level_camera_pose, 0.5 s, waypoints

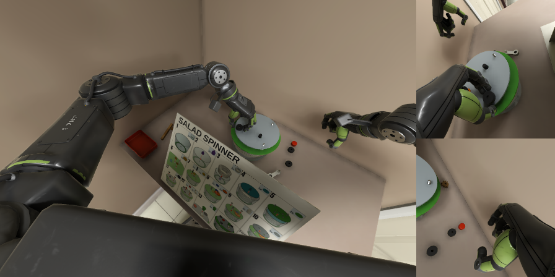R 407 438 304, 0 100 0, 15 0 99, 30, tips 16 16 107, 16 77 108, 6 44 75, -10 40 66, -21 40 59. L 120 463 368, -1 100 1, -97 -1 23, 31, tips 15 -24 125, 23 -69 125, 7 -70 125, -10 -40 66, -21 -39 59. Base. Head 9 56. Camera 604, 0 83 56, 100 0 0
R602610326500600500515500599030t500500500i500500500m500500500r500500500l500500500 L530616342499600501403499523031t500500500i500500500m500500500r500500500l500500500 B500500500 E500500

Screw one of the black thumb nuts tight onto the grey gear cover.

R602610326500600500515500599029t501501500 L530616342500600501414501449031
